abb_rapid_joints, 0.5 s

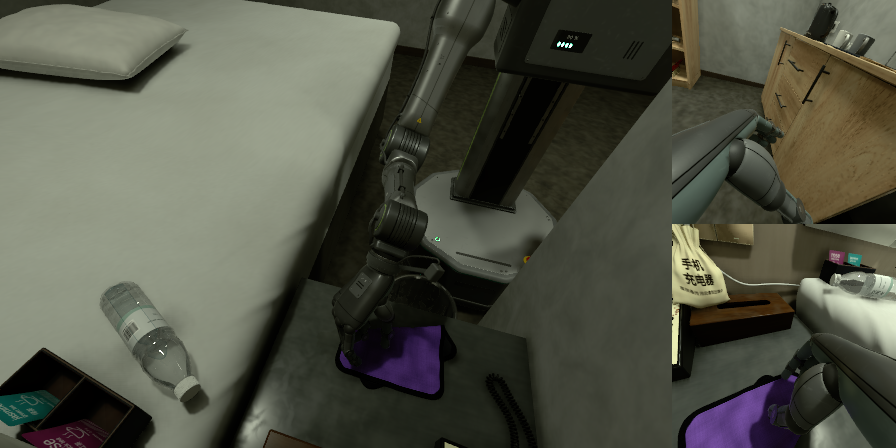R joints 27 13 81 1 -70 59, 769 -317 46, 23 33 -92, 72 -70 -7, 27, tips 17 24 148, 18 87 150, 7 51 88, -12 48 79, -26 47 71. L joints -16 18 132 -22 -72 117, 471 459 117, 81 -7 -59, -1 -100 10, 114, tips 18 13 147, 25 -124 148, 5 -124 149, -15 -125 145, -33 -123 122. Torso joints 517. Camera 1041 -340 670, -66 -15 -74, -27 96 5
T_ROB_R: MoveAbsJ [27.2,13.4,80.9,0.8,-69.8,59.4], vmax, fine, tool0;
T_ROB_R: g_MoveTo 27.4;
T_ROB_R: Set_thumb [17.2,24.2,148.1];
T_ROB_R: Set_index [17.8,87.4,149.5];
T_ROB_R: Set_middle [7.5,51.4,88.0];
T_ROB_R: Set_ring [-11.5,47.7,78.7];
T_ROB_R: Set_little [-25.6,46.5,70.8];
T_ROB_L: MoveAbsJ [-16.5,17.7,131.8,-22.3,-72.2,116.7], vmax, fine, tool0;
T_ROB_L: g_MoveTo 114.2;
T_ROB_L: Set_thumb [17.9,12.6,147.0];
T_ROB_L: Set_index [25.1,-124.1,148.4];
T_ROB_L: Set_middle [4.8,-124.5,149.1];
T_ROB_L: Set_ring [-14.9,-125.3,144.7];
T_ROB_L: Set_little [-33.4,-123.0,122.4];
Set_torso [516.6];

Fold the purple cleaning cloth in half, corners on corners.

T_ROB_R: MoveAbsJ [29.3,16.9,76.5,6.6,-69.1,55.7], vmax, fine, tool0;
T_ROB_R: g_MoveTo 27.6;
T_ROB_R: Set_thumb [17.4,24.1,148.1];
T_ROB_R: Set_index [17.6,87.4,149.5];
T_ROB_R: Set_middle [7.4,51.7,88.4];
T_ROB_R: Set_ring [-11.6,47.9,78.7];
T_ROB_R: Set_little [-25.2,46.9,71.1];
